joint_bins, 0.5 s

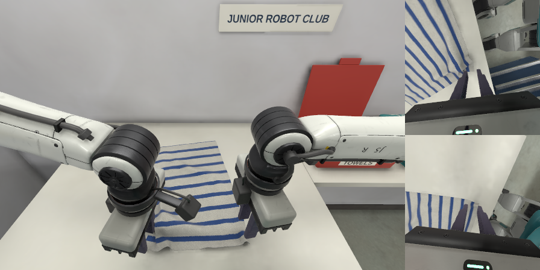R joints 88 34 -87 126 -90 93 -8, 328 -101 842, -1 0 -100, -99 -17 1, 30. L joints 109 29 -108 130 98 -81 -3, 301 124 837, 0 14 -99, -98 17 2, 28. Torso joints 271. Base. Head 0 40. Camera 155 0 1249, 76 0 -64, 0 -100 0

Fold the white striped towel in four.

114 125 115 133 106 119 141 59 115 123 117 125 108 136 139 55 128 128 128 128 128 128
